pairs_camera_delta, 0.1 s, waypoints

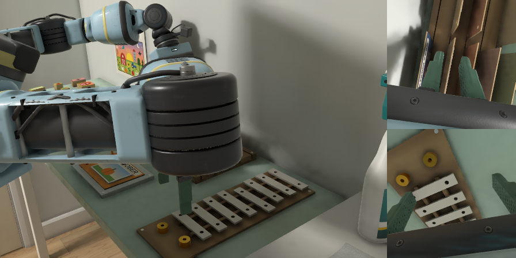R -38 121 810, 5 91 41, -40 -36 85, 110. L -27 -110 1149, 34 94 -2, -81 28 -51, 24. Base. Camera 1278, -5 -92 -39

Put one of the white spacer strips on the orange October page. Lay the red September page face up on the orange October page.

R: position x=+28 y=+27 z=-29 rotation rx=-1.0 ry=-10.6 rz=-4.6 | L: position x=+0 y=-1 z=+0 rotation rx=-0.3 ry=-0.4 rz=+0.3 | base forward=+0 left=+0 turn_left=+0.0
